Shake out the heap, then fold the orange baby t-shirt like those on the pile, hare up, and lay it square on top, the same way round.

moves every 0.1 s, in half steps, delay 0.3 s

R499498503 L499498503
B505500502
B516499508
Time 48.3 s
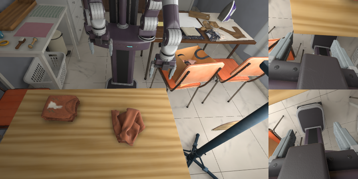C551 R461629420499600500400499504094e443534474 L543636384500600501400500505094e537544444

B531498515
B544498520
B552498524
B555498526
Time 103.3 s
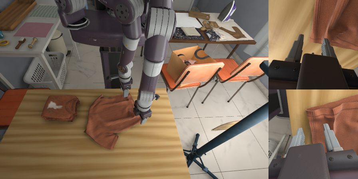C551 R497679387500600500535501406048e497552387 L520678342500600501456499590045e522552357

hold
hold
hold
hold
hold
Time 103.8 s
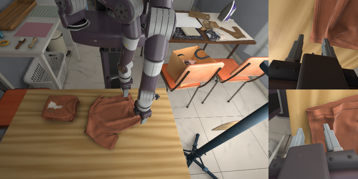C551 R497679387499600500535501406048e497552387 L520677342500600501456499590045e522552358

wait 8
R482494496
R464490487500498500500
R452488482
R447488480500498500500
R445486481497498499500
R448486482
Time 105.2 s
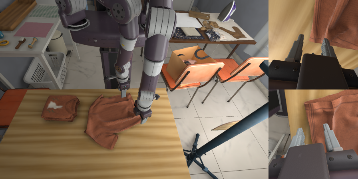C551 R489677384500600501535501407048e493551382 L520677342500600501456499590045e522552358

R456488484498498501500
R465492489
R479496495498498501500
R493498499
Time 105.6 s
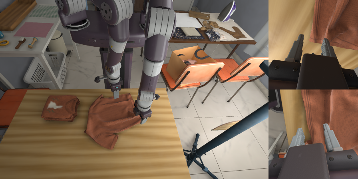C551 R480675380500600500537500407048e486549375 L520677342500600501456499590045e522552358

hold
hold
hold
hold
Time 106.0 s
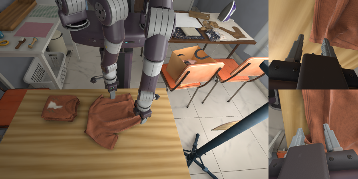C551 R477674379500600499538500407048e484548373 L520677342500600501456499590045e522552358

Re498498501 Le499500503
R499496503 L499496503
Re496496502 Le501500502
Re496498500 Le499502503
R500500500e497500499 Le499504503
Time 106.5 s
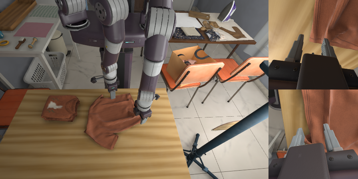C551 R477675379500600499538500407048e484548373 L520677342500600501456500590045e522552358

Re496500500
hold
hold
hold
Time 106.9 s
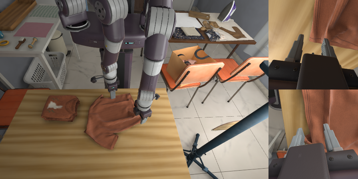C551 R478674379500600499538500407048e483548374 L520677342500600501456500590045e522552359

hold
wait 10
R501478502 L499476503
R504456503 L499454503
R505440504 L498436501
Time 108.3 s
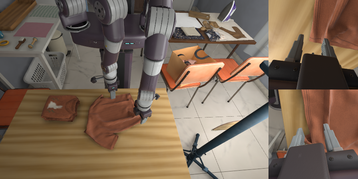C551 R478674379500600500538500407048e483548374 L520677342500600501456499590045e522552359

R504434507 L499430503
R505428506 L499424503
R506424504 L499422503
R506424504 L498420501
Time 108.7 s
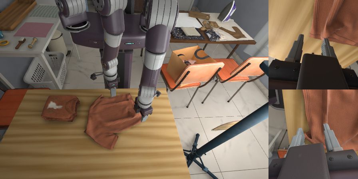C551 R479663379500600499538499407048e482536377 L520665342500600500456500590045e522540361

R505426506 L498422501
R505430504 L498426501
R504436503 L499434503
R504448503 L501446502
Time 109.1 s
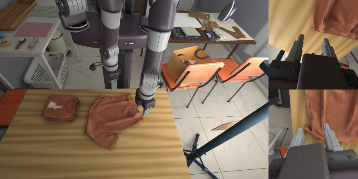C551 R480649380500600499538499407048e477520383 L520651342500600500456500590045e523526368

R502460504 L501458502
R501478502 L500476500
L498490501
R499500503
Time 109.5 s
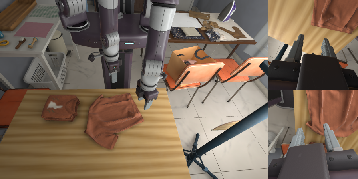C551 R481636380501600499538499407048e474509387 L520638342500600500456500590045e523517373

hold
hold
hold
hold
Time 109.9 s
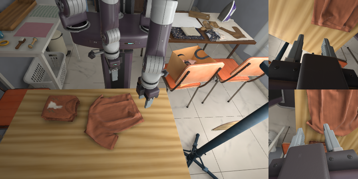C551 R481635380500600500537500407048e475508386 L520636342500600501456499590045e523516374

hold
L499498503
hold
hold
L499500503
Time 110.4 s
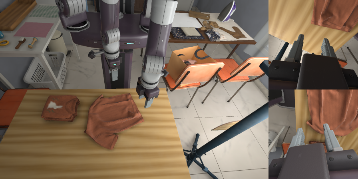C551 R481635380500600500538500407048e475508386 L520636342500600501456499590045e523516374

R499504503e502506499 L499506503e500508500
R499516503e502518499 L499516503e500518500
R498530501e500532500 L498528501e500530500
R498540501e502542499 L498540501e499540498
R498550501e504552498 L498550501e499550494
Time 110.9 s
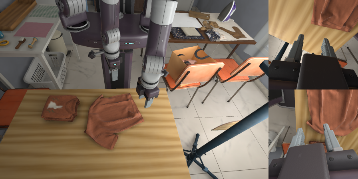C551 R481635381500600500538500407048e476510386 L520637342500600501456499590045e523518374

R499550503e502550499 L499548503e500548496
R499546503e501548502 L499546503e500546500
R499544503e500546500 L499544503e500546500
R499544503e500546500 L499544503e500546500
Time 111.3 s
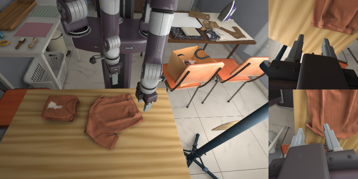C551 R481647380500600500538500407048e476520385 L520648342500600501456499590045e523528373

R498542501e500544500 L499542503e500544500
R498540501e500542500 L498540501e500542500
R499540503e500542500 L498538501e500542500
R499542503e501544502 L499540503e500542500
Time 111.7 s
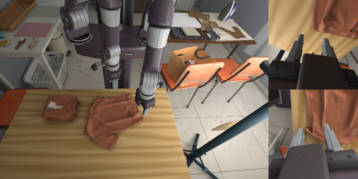C551 R481656380500600500538500407048e476530385 L520658342500600501456499590045e523538373

R499542503e500542500 L499540503e500544500
R498540501e500542500 L499542503e500544500
R498538501e498540501 L498540501e500542500
R500536500e499538503 L498536501e501540502
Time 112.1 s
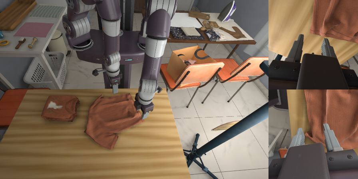C551 R481664381500600500538500407048e476539385 L520666342500600501456499590045e523547373

R501530502e497532504 L499528503e501534506
R499520503e497522504 L501518502e501524506
Re497508504
L498500501
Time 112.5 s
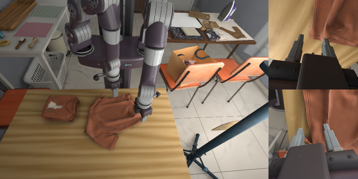C551 R481673380500600500538500407048e476547386 L520674342500600501456499590045e523555373

hold
hold
hold
hold
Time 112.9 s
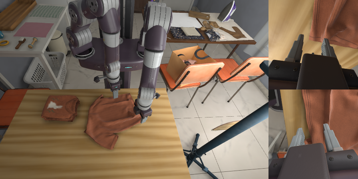C551 R481674381500600500538500407048e475548386 L520676342500600501456499590045e523556374

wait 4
R505498502
R514498502502500499500
R526496503503502496500
R536494504503502496500e490504525 Le499500498
R541492506
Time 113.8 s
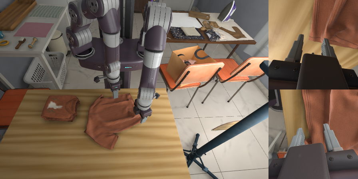C551 R482674381500600500538500407048e476548387 L520676342500600501456499590045e523556374

R544492507504502498500
R542492508
R538494508500502500500
R529494508
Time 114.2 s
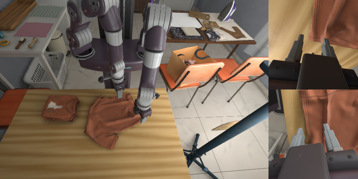C551 R490673381501600501537501407048e476549391 L520676342500600501456500590045e523556374

R522494509498502501500
R514496506498502501500
R509496504498502501500
hold
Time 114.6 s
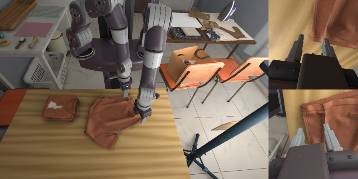C551 R497672383501600502535501406048e479549393 L520676342500600501456499590045e523556374

hold
hold
hold
hold
